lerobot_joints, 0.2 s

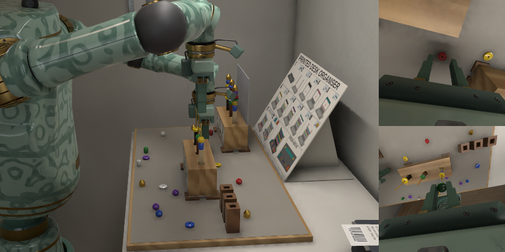R joints 118 18 -100 97 138 -101 107, 462 -40 1046, 1 0 -100, 1 -100 0, 20. L joints 73 43 -76 98 105 -108 88, 497 218 855, 1 1 -100, 0 -100 -1, 36. Torso joints 302. Camera 348 -1192 1412, 7 94 -34, 100 -8 -1
{"right_j1.pos": 117.7, "right_j2.pos": 18.3, "right_j3.pos": -100.2, "right_j4.pos": 97.0, "right_j5.pos": 138.5, "right_j6.pos": -101.2, "right_j7.pos": 107.0, "right_grip.pos": 18, "left_j1.pos": 72.5, "left_j2.pos": 42.6, "left_j3.pos": -75.6, "left_j4.pos": 98.4, "left_j5.pos": 104.5, "left_j6.pos": -107.9, "left_j7.pos": 88.2, "left_grip.pos": 33, "t1.pos": 301.8}

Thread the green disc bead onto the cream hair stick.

{"right_j1.pos": 116.9, "right_j2.pos": 18.5, "right_j3.pos": -100.4, "right_j4.pos": 97.7, "right_j5.pos": 137.3, "right_j6.pos": -100.5, "right_j7.pos": 107.1, "right_grip.pos": 0, "left_j1.pos": 72.6, "left_j2.pos": 42.6, "left_j3.pos": -75.6, "left_j4.pos": 98.4, "left_j5.pos": 104.6, "left_j6.pos": -107.9, "left_j7.pos": 88.3, "left_grip.pos": 33, "t1.pos": 301.8}
